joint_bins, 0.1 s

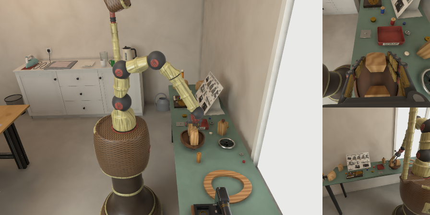R joints 3 6 56 86 -128 -55 -141, 501 154 138, -10 65 -75, 99 15 0, 68. Torso joints 260. Base. Camera 491 -1312 1083, -13 87 -48, 99 13 -3

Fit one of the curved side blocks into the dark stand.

131 125 127 128 124 124 131 131 130 128 128 128
